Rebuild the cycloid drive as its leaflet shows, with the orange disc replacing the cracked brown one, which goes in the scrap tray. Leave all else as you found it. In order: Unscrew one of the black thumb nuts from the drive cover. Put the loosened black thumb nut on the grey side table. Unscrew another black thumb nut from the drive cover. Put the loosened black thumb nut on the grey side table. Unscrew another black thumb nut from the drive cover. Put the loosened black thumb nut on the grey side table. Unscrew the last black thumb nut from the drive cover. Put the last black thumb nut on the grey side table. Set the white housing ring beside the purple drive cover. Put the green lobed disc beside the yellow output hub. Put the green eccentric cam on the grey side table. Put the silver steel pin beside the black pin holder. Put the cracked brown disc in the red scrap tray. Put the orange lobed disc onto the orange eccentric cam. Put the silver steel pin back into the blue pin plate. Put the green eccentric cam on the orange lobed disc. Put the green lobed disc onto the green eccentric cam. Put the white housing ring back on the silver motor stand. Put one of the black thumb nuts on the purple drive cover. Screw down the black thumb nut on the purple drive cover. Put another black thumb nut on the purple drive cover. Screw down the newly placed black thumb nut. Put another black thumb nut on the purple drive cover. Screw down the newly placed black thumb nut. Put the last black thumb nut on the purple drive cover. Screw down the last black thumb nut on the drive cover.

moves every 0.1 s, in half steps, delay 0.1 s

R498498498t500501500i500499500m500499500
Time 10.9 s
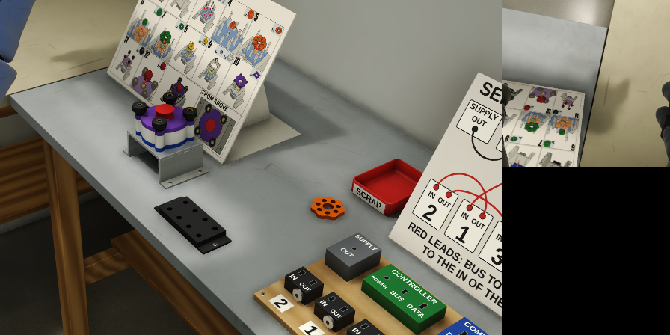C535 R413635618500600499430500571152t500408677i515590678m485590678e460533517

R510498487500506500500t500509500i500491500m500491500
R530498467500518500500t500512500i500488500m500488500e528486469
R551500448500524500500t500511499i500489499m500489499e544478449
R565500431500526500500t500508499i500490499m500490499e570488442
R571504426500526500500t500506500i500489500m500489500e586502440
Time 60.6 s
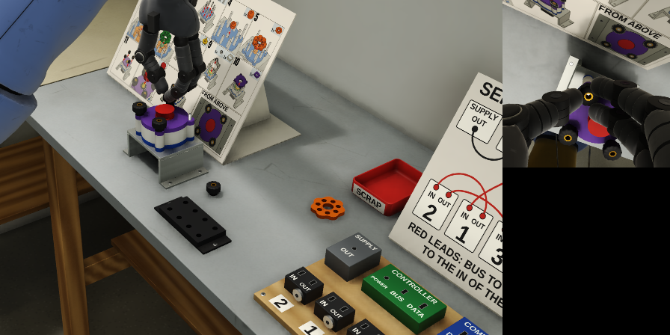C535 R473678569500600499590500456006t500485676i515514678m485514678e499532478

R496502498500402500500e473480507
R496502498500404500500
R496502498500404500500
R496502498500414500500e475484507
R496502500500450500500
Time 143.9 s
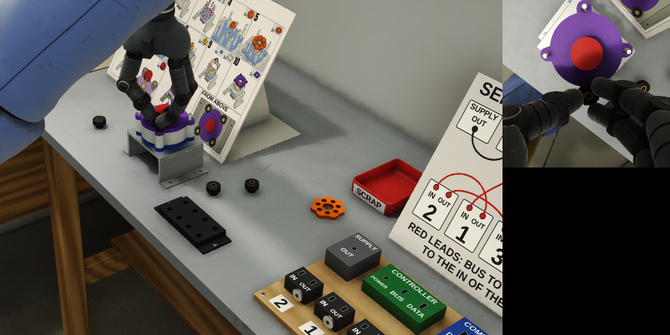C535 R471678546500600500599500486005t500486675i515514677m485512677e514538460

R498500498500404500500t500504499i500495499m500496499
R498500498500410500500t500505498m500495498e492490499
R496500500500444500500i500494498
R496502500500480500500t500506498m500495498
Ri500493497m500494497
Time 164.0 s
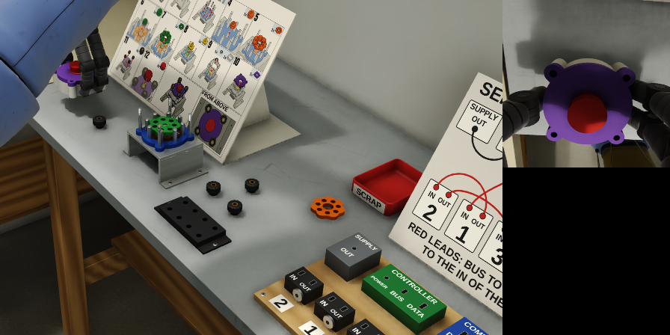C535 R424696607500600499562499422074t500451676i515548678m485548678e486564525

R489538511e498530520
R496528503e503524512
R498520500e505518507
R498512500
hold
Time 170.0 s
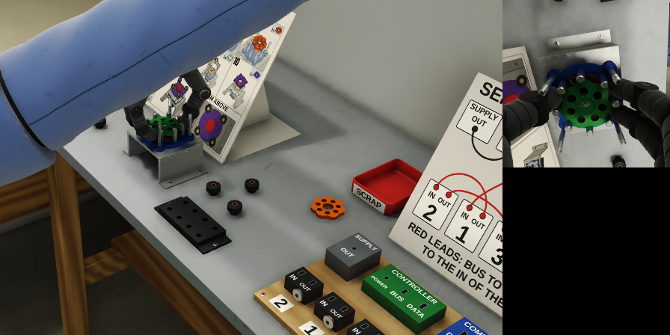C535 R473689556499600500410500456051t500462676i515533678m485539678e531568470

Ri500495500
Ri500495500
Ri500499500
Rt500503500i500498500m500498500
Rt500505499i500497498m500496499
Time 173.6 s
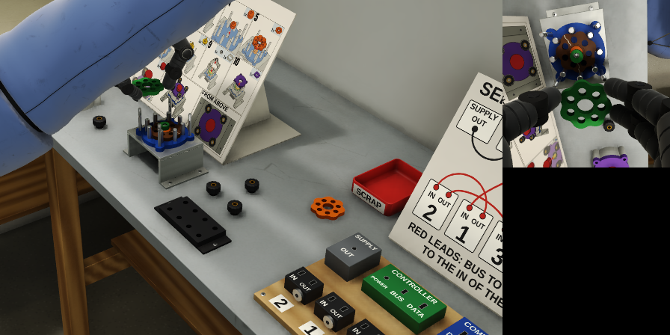C535 R463674566500600500410499456048t500462676i515528678m485537678e522558477

R417506583e446504594
R415510582e440506595
R416512580e440514593
R418516581e441520590
R420524581e437524587
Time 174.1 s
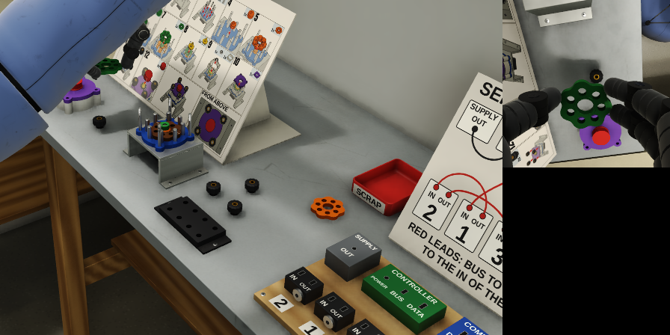C535 R441677588500600499410499456048t500462676i515528678m485537678e506559503

R422528577
R434532564
R450534548
R471532527
R486530512
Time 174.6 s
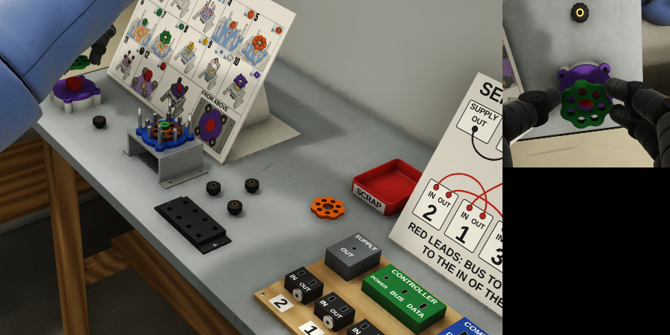C535 R424686606500600499410499456048t500462676i515528678m485537678e490566523

R496518503
hold
hold
hold
hold
R500512500
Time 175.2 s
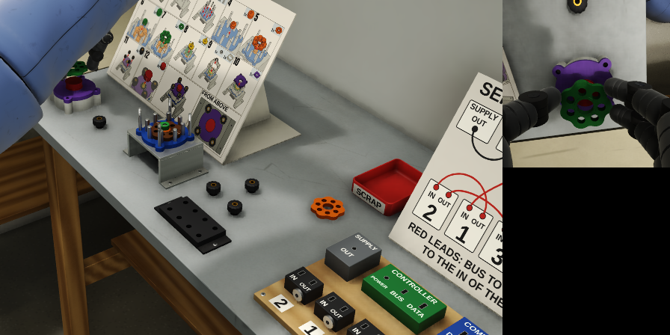C535 R423689607500600500410500456048t500462676i515528678m485537678e489569526

R500526498
R498526498e501514508
R496518500
R496508500
hold
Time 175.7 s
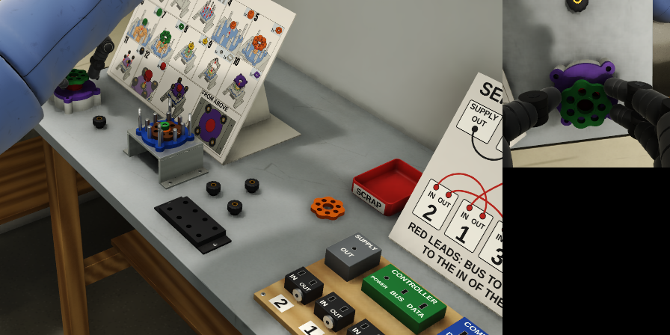C535 R423694607500600500410500456048t500462676i515528678m485537678e490572527

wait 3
Rt500502500i500498500m500498500
Rt500501500i500499500m500499500
Rt500499500i500502500m500502500
Rt500497500i500503500m500503500
Rt500496500i500504500m500504500
Rt500495500i500509500m500505500
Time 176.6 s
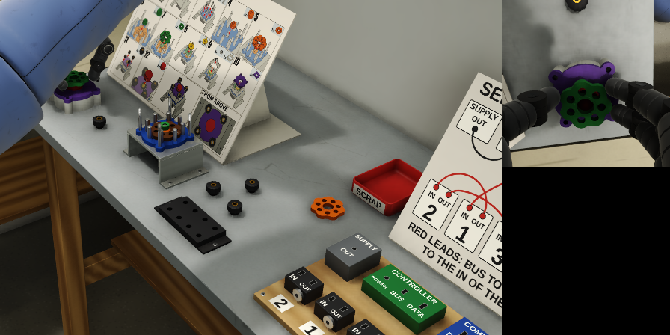C535 R423695606500600500410500456051t500460676i515529678m485539678e490572527

Rt500498500i500511500m500502500
hold
hold
hold
R498494500
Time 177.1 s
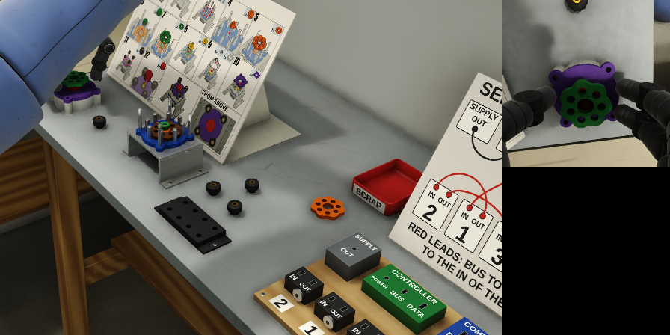C535 R423695606500600500410500456062t500457676i515541678m485542678e490572527

R498486500
R498478500500496500500t500508500i500491500m500492500
R498470500500488500500t500512500i500488500m500488500
R505464493502464502500t500512500i500487500m500488500
R514462482503432504500t500512500i500487500m500488500
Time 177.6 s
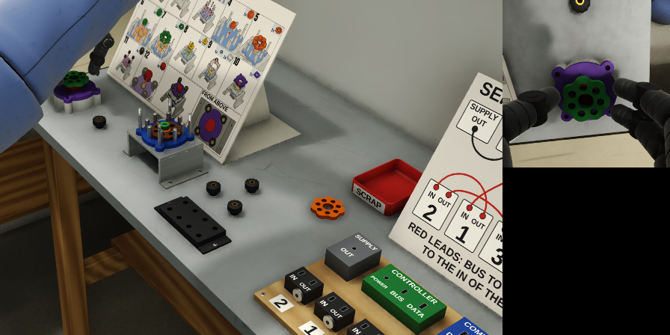C535 R423691606499600500412500452050t500463677i515535678m485536678e490569526

R528460469503412508500t500512500i500487500m500488500e529456447
R541462459501408510500t500512500i500487500m500488500e534454438
R553464448501410510500t500510500i500494500m500489500e536458432
R558470441499410508500t500505500i500495500m500495500
R560472437497412508500t500501499i500497499
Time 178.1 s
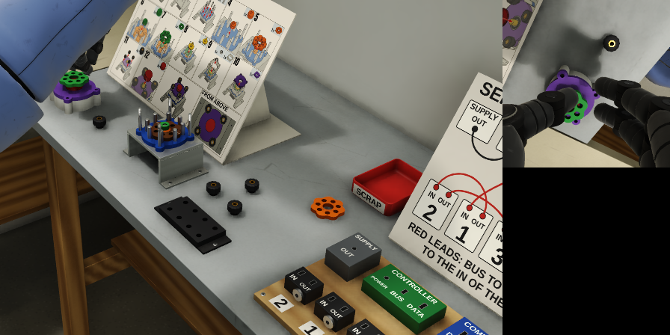C535 R433681597492600499470497405013t500481677i515517679m485518678e497557511

R560476437495414507500t500504499i500494499m500497499
R560478439493414505500t500502499i500498499m500498499e497452455
R560482439493416505500t500504499i500497499m500496499e484448462
R560484439492416503500t500499501i500502500m500499500
R560486437492416503500
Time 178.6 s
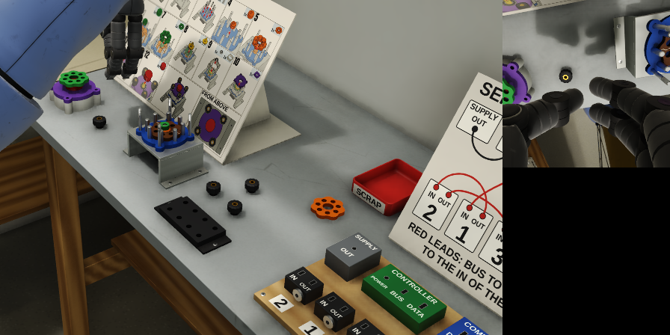C535 R450675580491599488550494413005t500486675i515512677m485514677e500544496

R558488437490416501500m500501501
R558494439490414499500
R551498444490410497500e438444493
R542502453491406495500
R531506461491406495500
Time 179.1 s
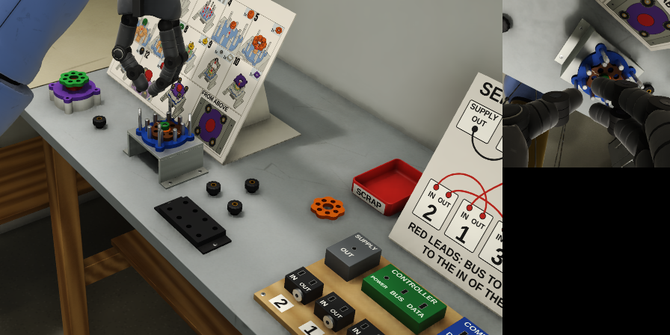C535 R467674563504597478597491478007t500485677i515514678m485514678e489529489

R519514476493420493500
R507518489495440493500
R500512496497466496500
R498502500
R496498500500500500500
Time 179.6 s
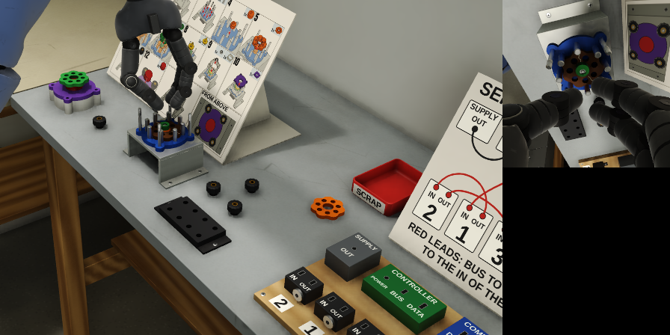C535 R473677557522596480590488541007t500485677i515514678m485514678e476522491

hold
R496502502
R496518502e502512514
R496534502e507520523
R496536502e511522524
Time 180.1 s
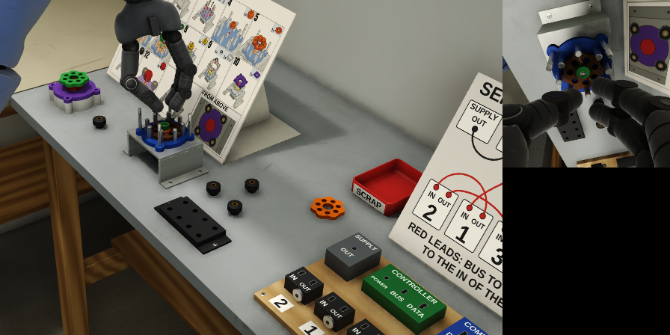C535 R472679557522596480590488541007t500485677i515514678m485514678e476523492

R496528500
R496520500
R496512500
R498506500
hold
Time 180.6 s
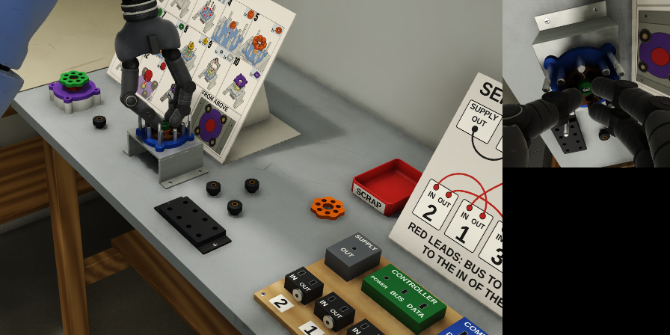C535 R472687557522596480590488541007t500485677i515514678m485514678e478527496

Rm500499500
Ri500496500m500495500
hold
Ri500501500m500495500
Rt500503499i500499499m500499499
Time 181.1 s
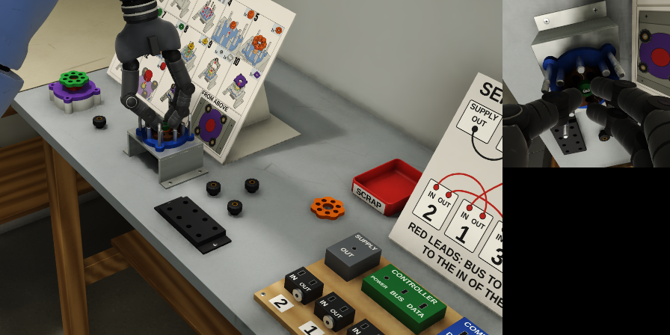C535 R472687557522596480590488541005t500485677i515513678m485510678e478527497

Rt500505498i500497498m500498498
hold
Ri500496499
Rt500503499
Rt500502500i500498500
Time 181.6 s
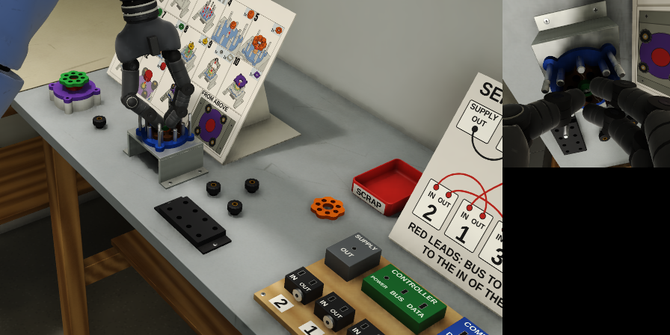C535 R472687557522596480590488541000t500488675i515512677m485507676e478527496

hold
Ri500497499
Rt500502499
hold
hold
Rt500501500
hold
hold
hold
hold
Rm500499500
hold
hold
Ri500497499
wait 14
R498498500500502500500
R498498500500504500500
R496498500500506500500
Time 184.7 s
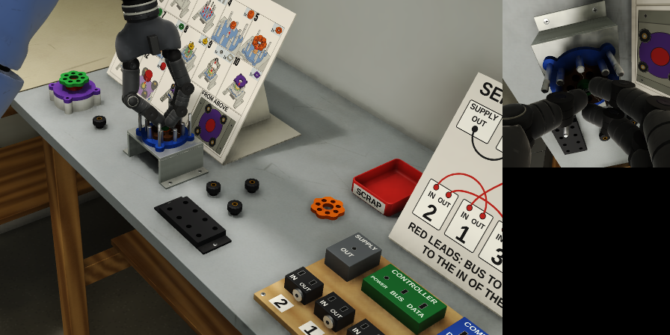C535 R472687557521596480591488540000t500490675i515511677m485506676e479527496

R496496500500506500500
R496496500500504500500t500501500
R498496500i500497499m500499500
R498494500t500502499m500498500
Rt500503499i500496499m500498499
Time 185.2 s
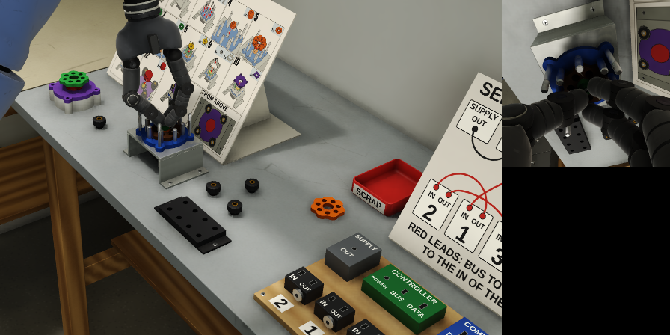C535 R472686557520596479592488537000t500491675i515510677m485506677e479528496

R496494500m500498499
R496492500t500504498i500495498m500497499
Ri500495498
hold
hold
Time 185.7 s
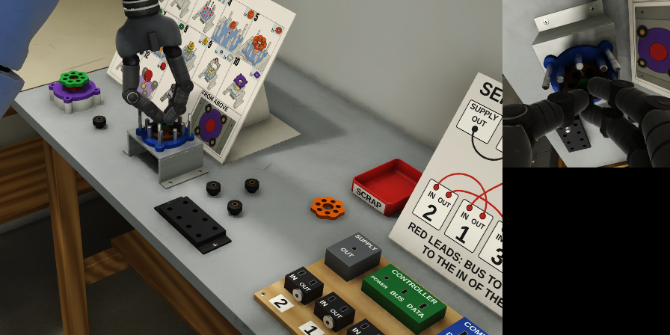C535 R472685557520596479592488537000t500491675i515511677m485505676e479527495

R498502500
R498504500
R498506500
R496504500
R496502500
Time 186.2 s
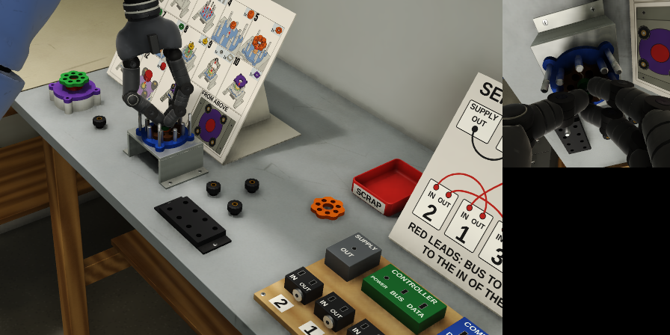C535 R472686557520596479592488537000t500491675i515510677m485505676e479528496

R498502500
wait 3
R496498500
hold
R496496500
R496494500
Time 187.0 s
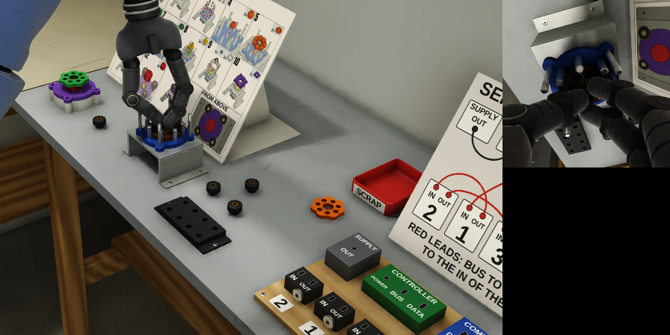C535 R472686557520596479592488537000t500491675i515510677m485505676e479528496

R498492500
R498490500
hold
R496494500
hold
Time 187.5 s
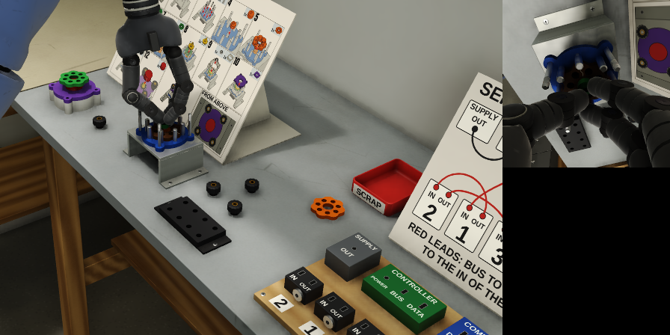C535 R472685557520596479592488537000t500491675i515510677m485505676e479527495

hold
R498498500
hold
R498496500
R496494500
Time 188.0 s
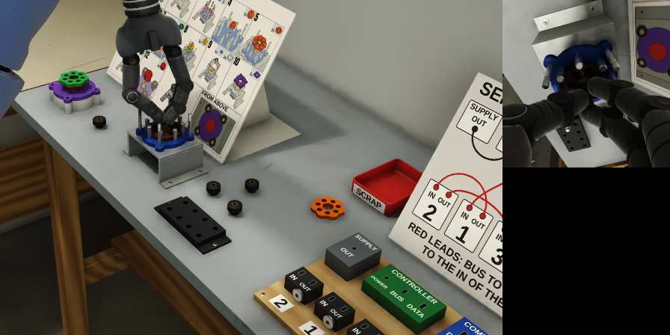C535 R472685557520596479592488537000t500491675i515510677m485505676e479527495

R496490500
R498488500
R498486500
R498480502
R498470502
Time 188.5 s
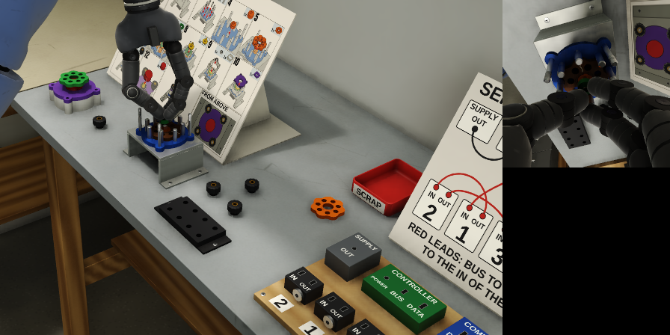C535 R472682557520596479592488537000t500491675i515510677m485505676e479526494

R496460500
R496446500e481472477
R493430505500502500500e473466473
R484410518
R474406533500500500500
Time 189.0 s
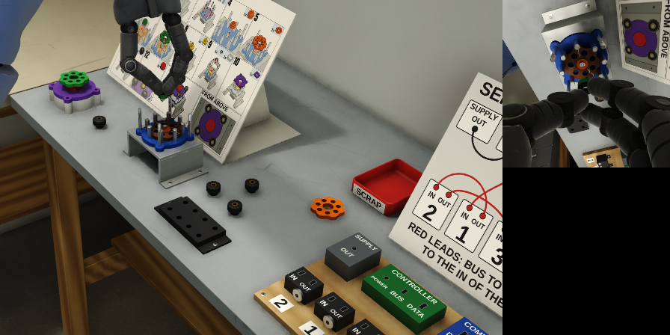C535 R471668558520596480593488536000t500491675i515510677m485505676e474519487

R457438557
R444486578500500500500
R444542578
R454580565
R464600548e504562583
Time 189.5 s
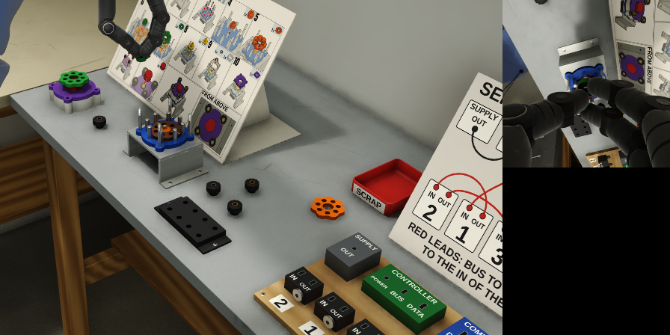C535 R460664575520596479593488536000t500491675i515510677m485505676e464518496

R472608533e511566576
R479610522504500500500e520568567
R486606514e529570558
R491588507e549574546
R496568503502500502500e553568531
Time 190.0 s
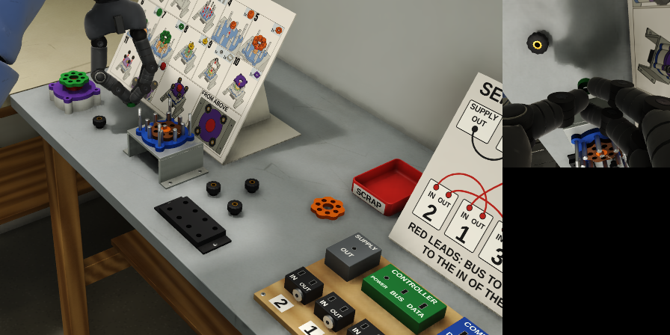C535 R454692582520596480593488536000t500491675i515510677m485505676e466536516

R498548500e534546520
R496534498
R494522499
R498514500
R500506500502500500500
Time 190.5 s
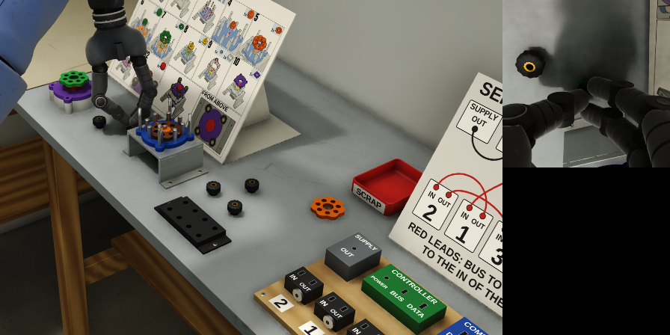C535 R454703583519596480593489536000t500491675i515510677m485505676e473547522

R498502500
hold
hold
hold
Rt500501500i500497499m500501500
Rt500496501i500501500m500506501
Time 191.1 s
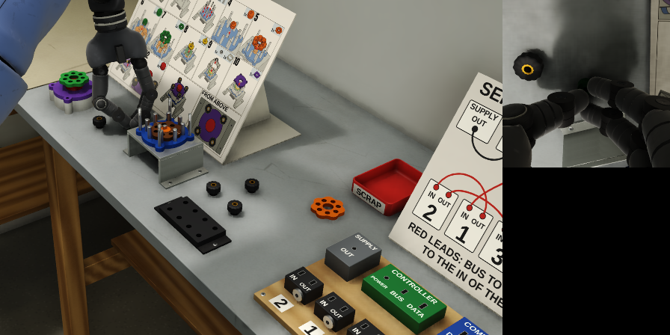C535 R454704583518596481593489536000t500491675i515510677m485505676e473548522

Rt500493502i500504501m500509502
Ri500505501m500508502
Rm500505501
R498496500
R498490500
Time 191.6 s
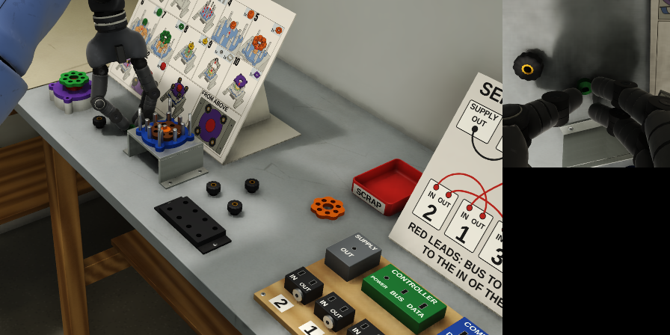C535 R454704583518596481593489536007t500484677i515514678m485514678e473548522

R498482500t500497500i500502500m500503500
R498474500500510500500
R498464500502526500500t500498500
R502450498504558500500
R504438497506590501500
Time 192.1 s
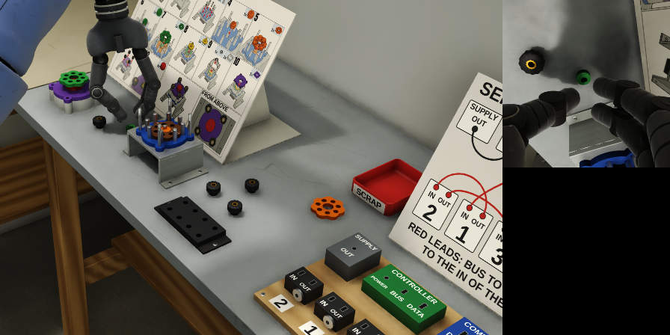C535 R454698583515597480597489522012t500482677i515516678m485517678e475546519

R507434493506604501500
R509434489506606501500
R512438487506604499500e580518437
R512444483504600497500e574518438
R510452481502598496500e572522440
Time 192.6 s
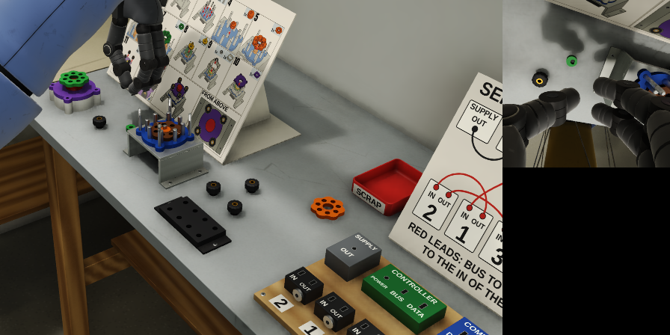C535 R456681580496598481573490432012t500482677i515516678m485517678e496548504

R512458481502596496500e568526440
R514464482502594496500e562526441
R515468480501594494500e555526444
R515474480499594494500e548524451
R513480479498592496500e542524455
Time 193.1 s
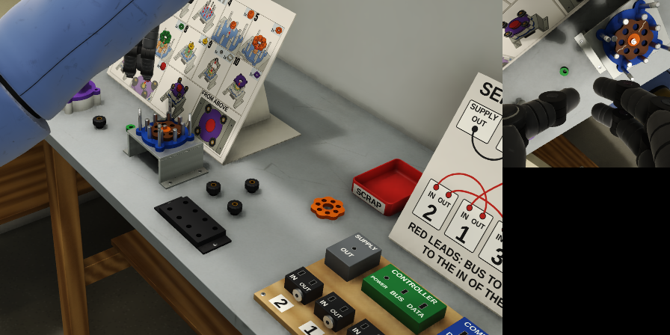C535 R461671575488599492491491401012t500482677i515517678m485517678e514554487

R513482479497592496500e537524460
R513488479497592496500e532524466
R512492481497592496500e528522471
R512498481495592495500e525524477
R510502483494592497500e522526483
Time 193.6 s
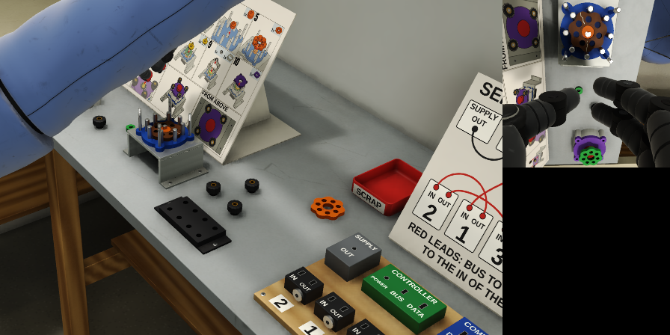C535 R465668570489599500417491444012t500482677i515517678m485517678e524559476

R510508483492592497500e520526488
R508514485492594499500e519528490
R507518489494594499500e519530492
R505522491494592501500e521536496
R503528492494590501500e520538498
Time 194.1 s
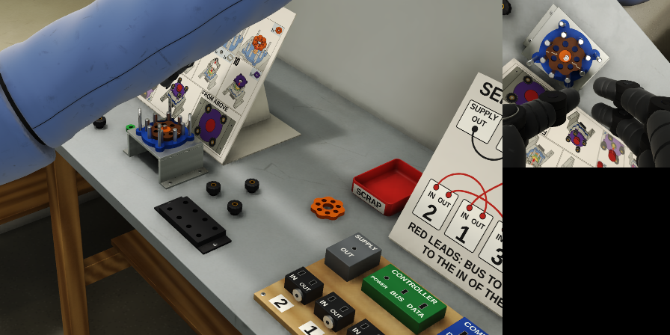C535 R468672566492600502405492529012t500482677i515516678m485517678e529566472

R500530496494578501500e508514499
R498530498496562503500e498498498
R496518500498538502500e500500498
hold
hold
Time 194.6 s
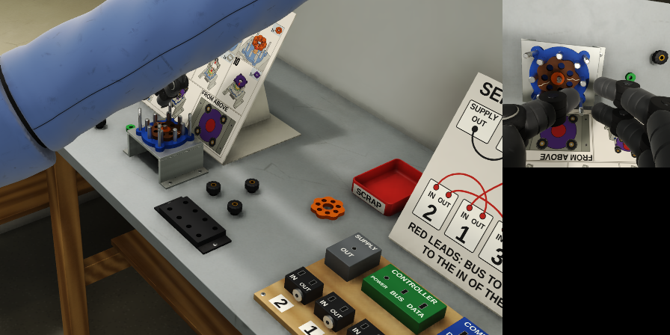C535 R469679565492600502435493576012t500482677i515517678m485517678e530569472

R500516500500500500500
R500532498
R500536500
R498528500
R496520500
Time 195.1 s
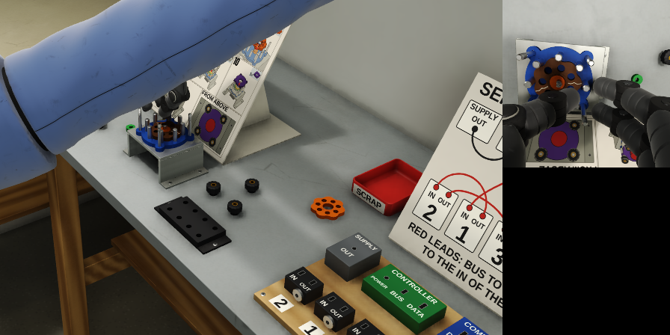C535 R469685565492600502436493576012t500482677i515517678m485517678e532573473

R496512500
R496504500
hold
R498500500t500504500i500495500m500494500
hold
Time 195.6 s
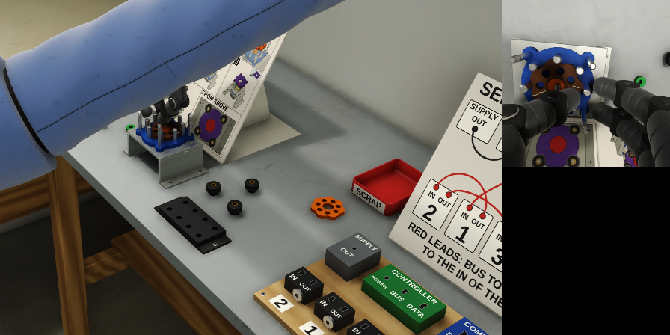C535 R469688565492600502436493576012t500482676i515516678m485517678e533575474

Rt500504501i500495500m500494500
Rt500504501i500495500m500494500
Rt500504501i500495500m500495500
Rt500501499i500499499m500499499
Rt500503498i500497498m500498498
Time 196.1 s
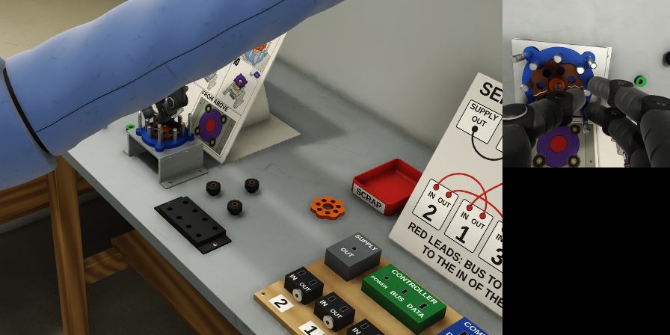C535 R469688565492600502436493576000t500488677i515511679m485509679e533575474

Rt500504497i500495497m500497498
Ri500495498
hold
Rt500503499
hold
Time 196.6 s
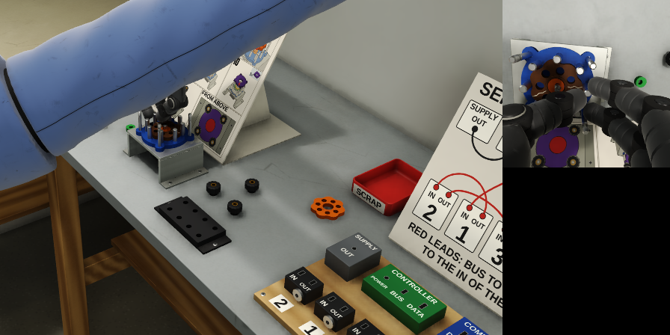C535 R469688565492600502435493576000t500489676i515511678m485508677e533575474

hold
R498494500
R498490500
R496486500e499490494
R496482500
R498474500
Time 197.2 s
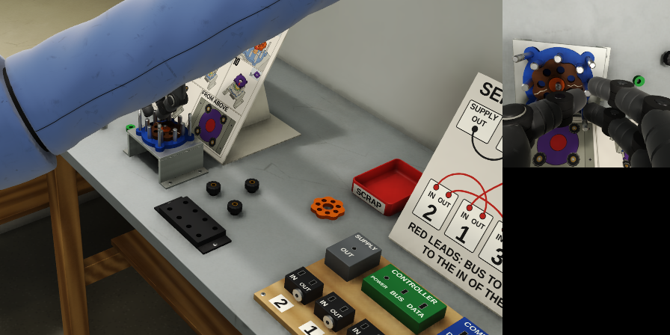C535 R469686565492600503435493576000t500489676i515511678m485507677e532574473

R498468502
R498460502
R498454500e494474487
R498456500e486458484
R496464500e480450485
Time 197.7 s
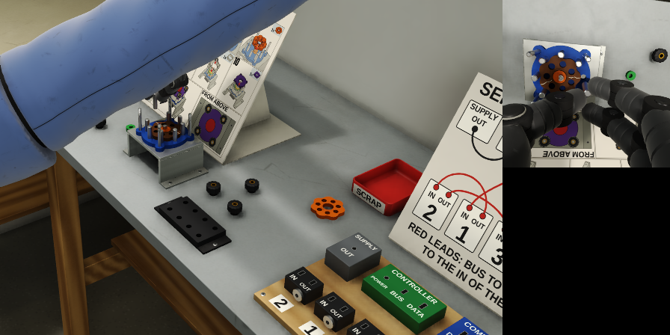C535 R469677565492600503436492576000t500489676i515511678m485506677e531569471

R496478502e485466490
hold
hold
hold
R498490496500508500500
